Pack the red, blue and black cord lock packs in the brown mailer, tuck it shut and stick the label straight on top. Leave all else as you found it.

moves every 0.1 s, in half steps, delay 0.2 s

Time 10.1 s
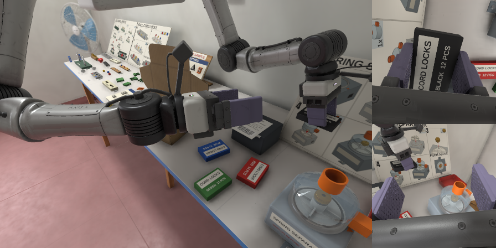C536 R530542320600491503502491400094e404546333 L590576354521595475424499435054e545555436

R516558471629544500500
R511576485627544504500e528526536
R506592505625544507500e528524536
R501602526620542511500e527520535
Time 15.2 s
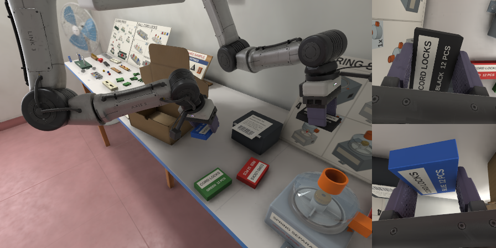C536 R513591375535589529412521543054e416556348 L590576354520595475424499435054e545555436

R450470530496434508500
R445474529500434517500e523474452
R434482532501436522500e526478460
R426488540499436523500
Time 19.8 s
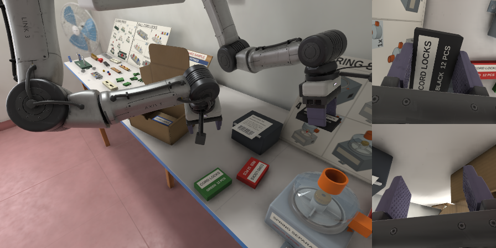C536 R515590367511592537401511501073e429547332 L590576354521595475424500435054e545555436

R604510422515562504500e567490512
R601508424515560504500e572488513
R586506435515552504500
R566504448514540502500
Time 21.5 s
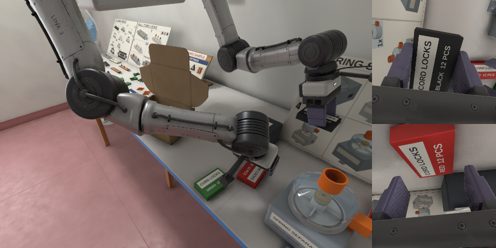C536 R548605342533586538424500565076e455545341 L590576354521595475424500435054e545555436

hold
hold
R500500497500500500466
hold
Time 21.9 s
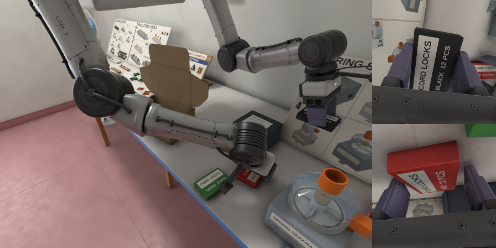C536 R547609342533586538424500565076e456545343 L590576354520595475424499435054e545555436

hold
hold
hold
hold
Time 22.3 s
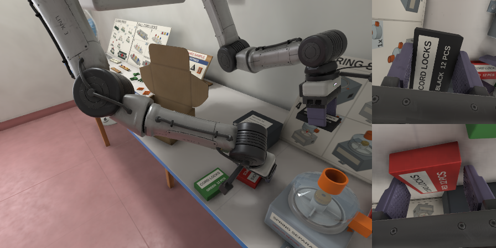C536 R547609342533586538424500565070e456545343 L590576354520595475424499435054e545555436

hold
hold
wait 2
R497472502497498500500
R489444508496494501500
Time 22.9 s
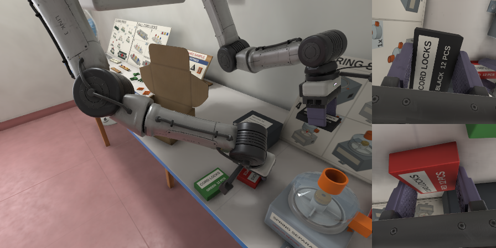C536 R547609342533586538424500565054e456545343 L590576354520595475424499435054e545555436

R460430523488478501500e446502465
R429432542478460501500e430502459
R405436557474448501500e425498460
R398440564473442504500e433494464
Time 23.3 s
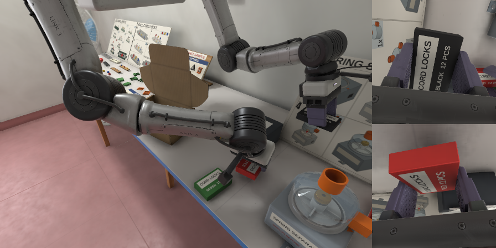C536 R544600344530588536420503560054e450546339 L590576354520595475424499435054e545555436

R399448568477440506500e445490467
R400454573482436505500e458488471
R399464578487432506500e465490478
R399476586492430506500e472494485
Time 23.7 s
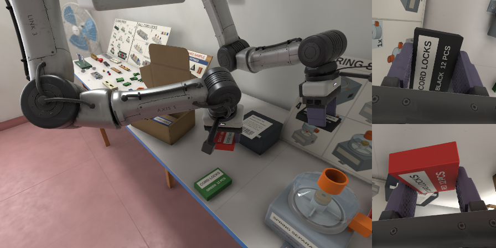C536 R522586359515595527402510519054e434544330 L590576354520595475424499435054e545555436

R402488593499430506500e479500495
R401496596502430506500e484504502
R401502596507432510500e491508509
R400506595512434514500e498510514
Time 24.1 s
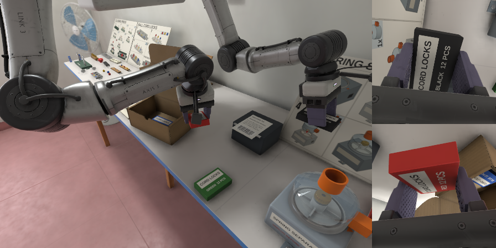C536 R501582376499597526405507470054e429544328 L590577354520595475424499435054e545555436

R401508592517440520500
R400510587517446525500
R412508574517456525500
R431506555515466521500
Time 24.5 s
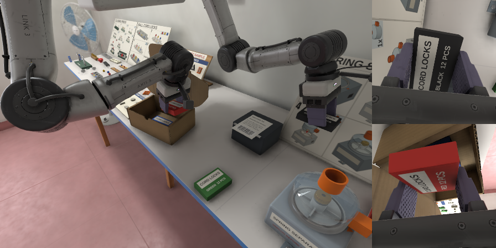C536 R481583395477593529426502433054e428547332 L590576354520595475424499435054e545555436

R462504529509482513500
hold
R498500501
hold
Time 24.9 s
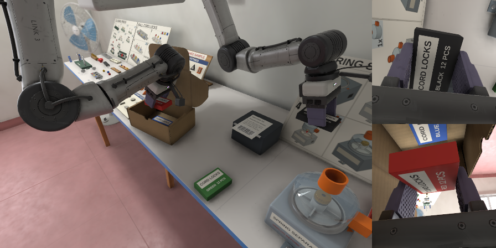C536 R469584405460587530441500419054e428549335 L590576354520595475424499435054e545555436

R501504502
R503528500
R503554500
R500572500
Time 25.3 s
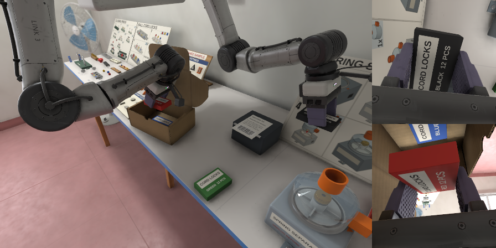C536 R469584405460587530441500419054e428549335 L590576354520595475424499435054e545555436

R500574500500500500500
R500564500
R502546499500500500516
R500524500
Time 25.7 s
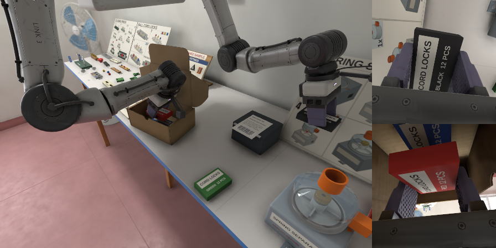C536 R469599405459586530441500419054e426551338 L590576354520595475424499435054e545555436

hold
hold
hold
hold
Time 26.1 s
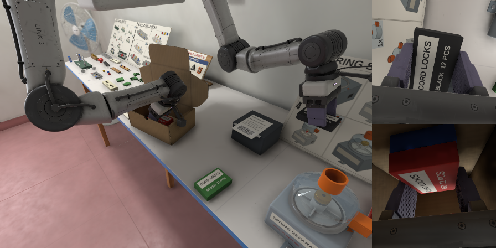C536 R469604405459586530441500419063e426552339 L590576354520595475424499435054e545555436

hold
hold
R500472500e506492488
R503440498
R515416490499500498497
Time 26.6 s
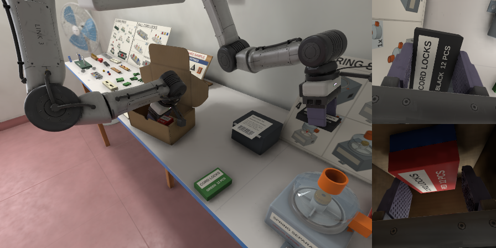C536 R469603405459586530441500419070e425552339 L590576354520595475424499435054e545555436

R532410480498500494500
R561422462498500490500
R587438443497500485500
R601448432497502482491
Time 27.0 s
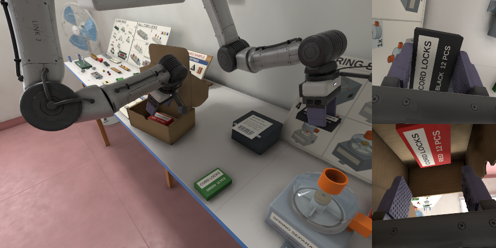C536 R473586402462588529441501419070e431547333 L590577354520595475424499435054e545555436

R603450430496502481486
R602450433496500481500
R602448436496500481495
R602448433496502481500
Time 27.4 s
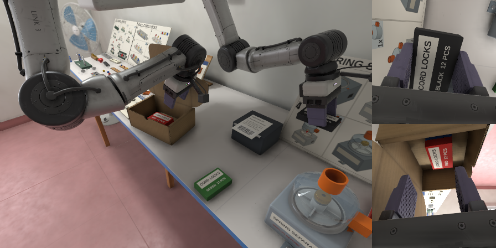C536 R494575389474593527441507420053e442540327 L590576354521595475424499435054e545555436

R602448433496502481495
R602450433495502482500e553452478
R597452437496500483497e551452479
R581458445497500485500
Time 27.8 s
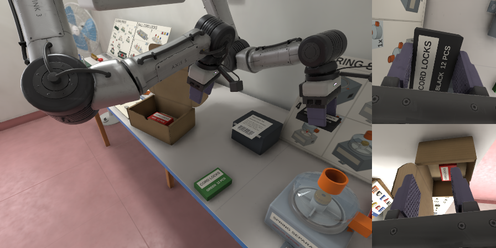C536 R515564375487596525441513420043e453531322 L590576354521595475424499435054e545555436

R563468458498502487500
R536482477
hold
R502500499
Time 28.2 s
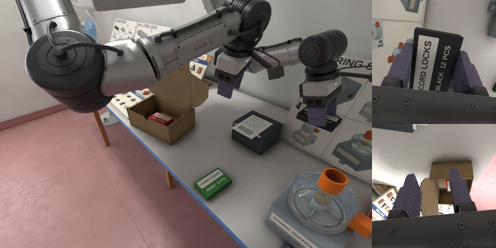C536 R530557365496597523442517420040e459525320 L590576354521595475424500435054e545555436

hold
hold
R500492500e500490500 L500490500e500490500
R498476501e500474500 L500476500e500474500
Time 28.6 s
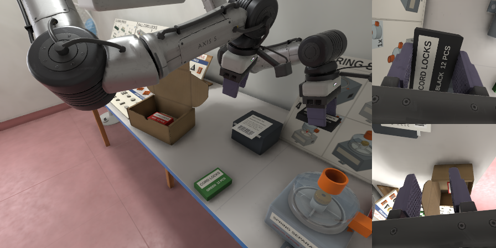C536 R531556364497597523442517420040e459525320 L590576354520595475424499435054e545555436

R500458500e500460500 L500458500e500460500
R500448500e502454499 L502448499e502454499
R500448500e502452499 L500446500e502454499
R500450500e502454499 L500450500e502454499
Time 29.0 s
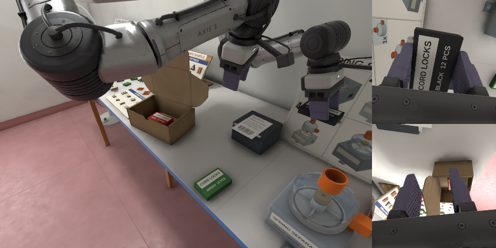C536 R531549364497597523442517420040e459518320 L590569354520595475424499435054e545548436

R500454500e500456500 L500456500e500456500
R500456500e500456500 L500458500e500456500
R500466500e498460501 L500466500e498458501
R500480500e497472502 L500480500e497468502
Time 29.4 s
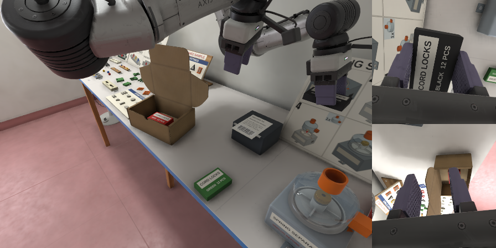C536 R531540364497597523442517420040e460511320 L590560354520595475424499435054e545541436

hold
hold
hold
hold
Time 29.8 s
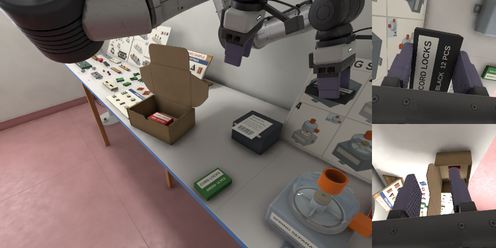C536 R531536364497597523442517420040e459505320 L590557354520595475424499435054e545535436

hold
R500500500 B496500500
B486500500
B473499500
B461499500
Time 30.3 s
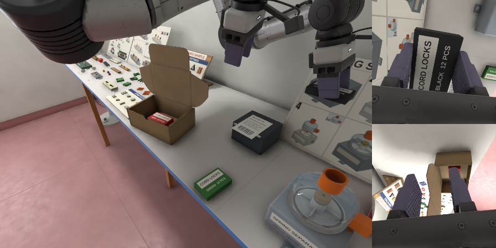C536 R531536365497597523442517420040e458505322 L590556355521595475424499435054e544535438

B450499501
B442499501
B436499501
B433499500
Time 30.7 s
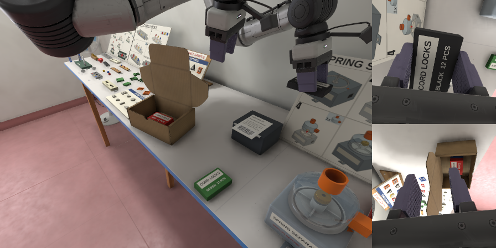C536 R520536378497597523442517420040e446505337 L579556368521595475424500435054e531535453

B433498500
B434498500
B439499501
B447499501
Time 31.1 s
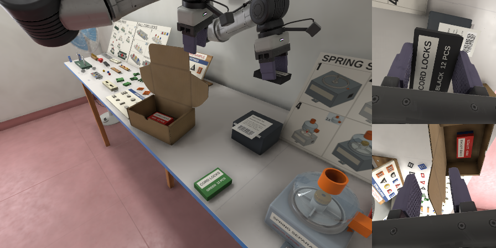C536 R502536400497597523442517420040e428505358 L561557390520595475424499435054e514535474

B456499501
B467500500
B479500500
hold
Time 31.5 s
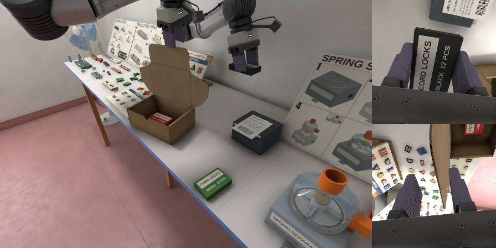C536 R488536416496597523442517420040e416505373 L547557407521595475424499435054e501535489

hold
hold
hold
hold
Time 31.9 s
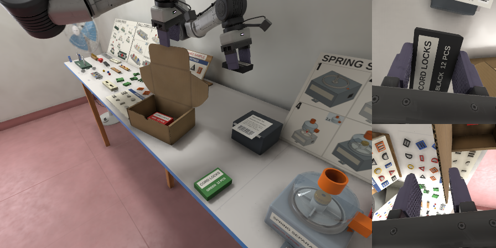C536 R487536418497597523442517420040e415505374 L546556409521595475424499435054e500535490

hold
hold
R516500484491500504500 L488516496494500512500
R530500467484500509500 L477530492488500521500
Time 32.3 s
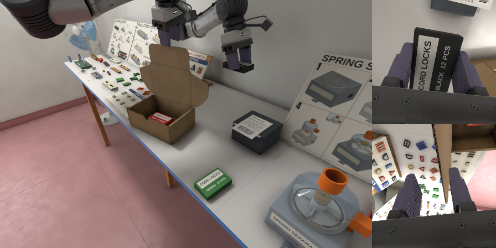C536 R487536419497597523442517420040e415505374 L546557409521595475424499435054e500535490

R541498457479502512500 L480524492
R537498459481502511500 L492508496496500505500
R523498474487500506500
R508500490494500502500
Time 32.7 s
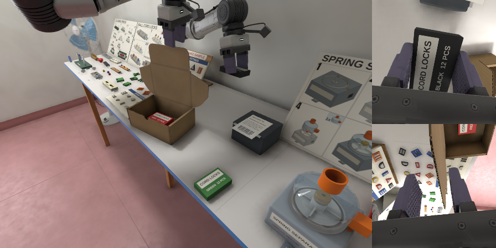C536 R493536412490599512441504419040e423499375 L542561408512595470425489435054e497536491

hold
hold
R497524502500500500487
R493550505500500500482
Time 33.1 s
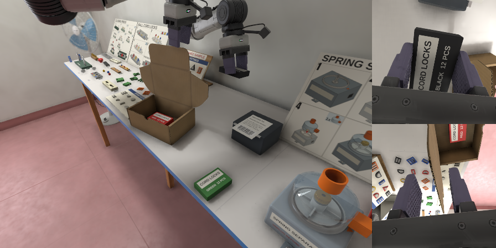C536 R494536410489599508441500419040e424498376 L542561408512595470425489435054e497536491

R490564507
R492558506
R495536503
hold
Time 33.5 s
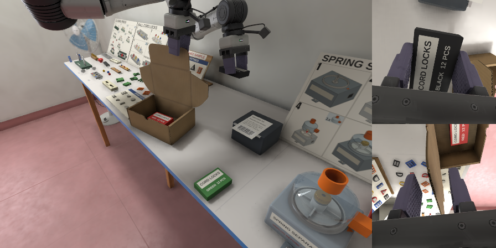C536 R493546411488599508441500419031e422503378 L542561408512595470425489435054e497536491

hold
R500500500500500500478
hold
hold
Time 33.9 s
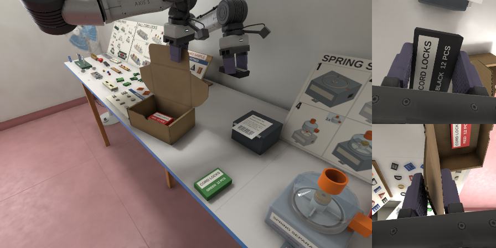C536 R493549411489599508441500419018e422504378 L542561408512595470425489435054e497536491

hold
hold
hold
R506500488500516500500
R513500474500534500500
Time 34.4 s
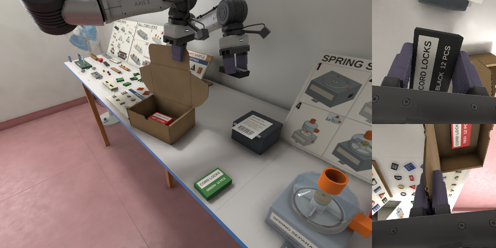C536 R493549411489599508441500419003e422504378 L542561408512595470425489435054e497536491

R517500461500546500500
R518500456500552500500
R514500454500556500500e493500493
R511500453500556500500e490500492
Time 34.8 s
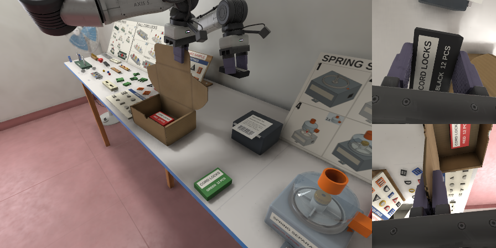C536 R495549405491599511423500436002e421505378 L542561408512595470425489435054e497536491

R507500454500556500500e487502492
R504500456500554500500
R497500458500556500500
R493500459500556500500
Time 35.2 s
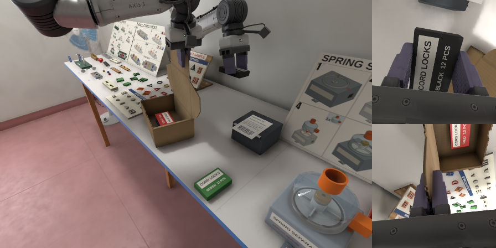C536 R498549396496599513404500472002e418505377 L542561408512595470425489435054e497536491

R490500461500556500500
R489500464500554500500
R484500467500554500500
R481500469500554500500
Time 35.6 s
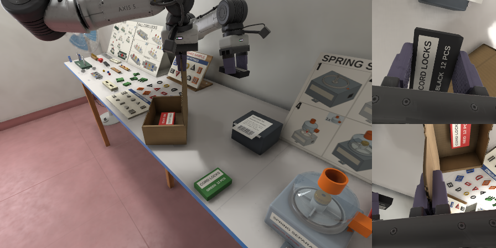C536 R496549388502599514401500512002e413508376 L542561408512595470425489435054e497536491

R482500474500548500500
R486500480500540500534
R493500490500524500500
R496500498e495498496
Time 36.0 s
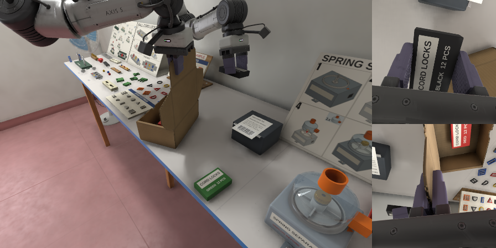C536 R493549382506599513410500544002e409510375 L542561408512595470425489435054e497536491

hold
hold
hold
hold
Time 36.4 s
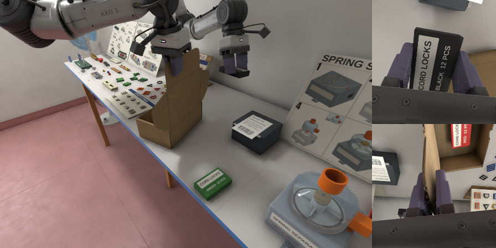C536 R492549381507599512415500553014e407510375 L542561408512595470425489435054e497536491

hold
hold
hold
R499474496 L497472502500502500500
R497446492 L488450511499508498500
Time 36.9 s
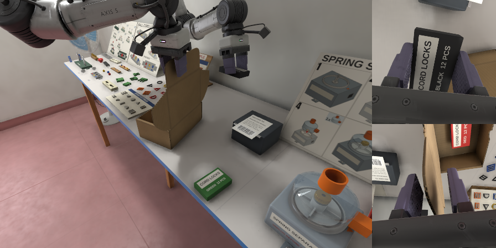C536 R492549381507599512415500553036e407510375 L542561408512595470425489435054e497536491

R495430489 L458450534495524493500
R495438493 L422474559494540492500
R494462499 L394494569498552490500
L385504558499558488500
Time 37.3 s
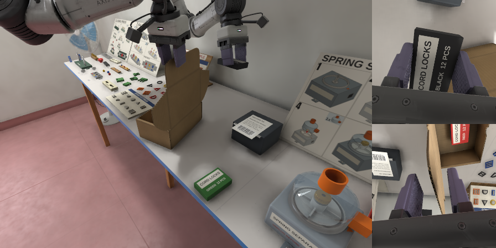C536 R491540379508599512415500553036e407508372 L539553410511594467420489441054e497537494

L377514540503560491500
L372524523505560494500
L377540498507558495500
L390556472507554495500
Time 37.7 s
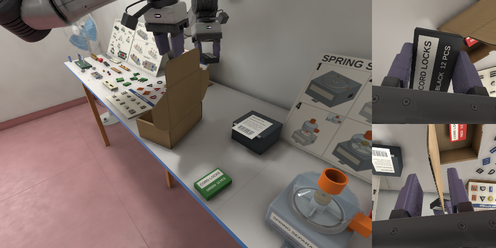C536 R491535379508599512415500553036e407506371 L516553422505593464403496476054e492541512

L409572446505548497500
L429580430502538499500
L444584420500532500500
L453584418500528500500
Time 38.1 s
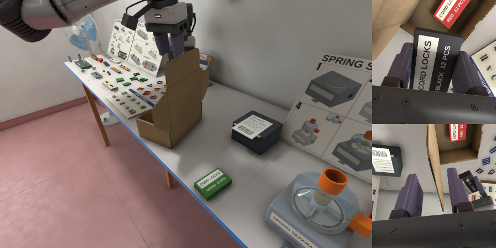C536 R491535379507599512415500553036e407506371 L493564418495595468401500514054e489541511

L461572427500522500500
L470556443500516500500
L483532468497510500500
L496512488
